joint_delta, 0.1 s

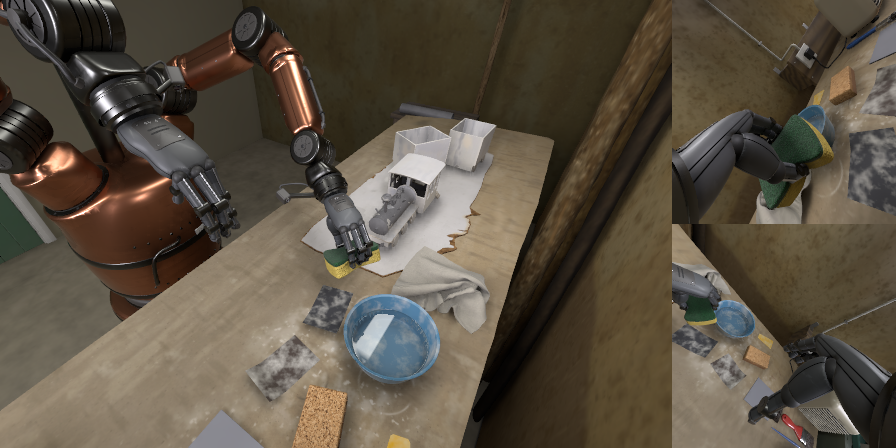R joints -33 27 -28 89 -19 33 17, 579 -134 311, 0 0 -100, 100 0 0, 81, tips 13 -10 103, 18 89 104, 3 90 105, -11 90 102. L joints 10 55 20 84 0 -6 -47, 679 54 128, 34 -15 -93, -80 48 -36, 37, tips 13 -11 105, 17 -61 106, 3 -60 105, -11 -62 103. Torso joints 79. Camera 886 -301 539, -43 65 -63, 83 55 0

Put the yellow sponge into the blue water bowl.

L410563420396576452539485t500489499i500504499m500503499r500502500
